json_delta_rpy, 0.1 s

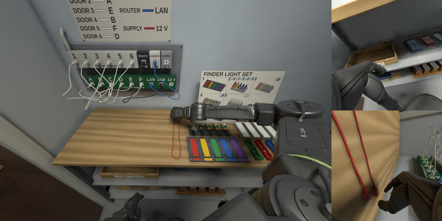R 563 -297 860, 62 -33 -71, 47 88 0, 12, tips 13 22 104, 13 57 106, 5 36 62, -8 34 55, -18 33 50. L 265 16 661, -23 -32 -92, -97 13 20, 81, tips 13 10 103, 18 -89 104, 3 -90 105, -11 -90 102, -24 -88 86. Base. Head -24 40. Camera 130 -36 1326, 70 -31 -64, -41 -91 0

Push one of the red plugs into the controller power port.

{"right": {"position": {"x": 0.5, "y": 0.6, "z": 0.1}}}
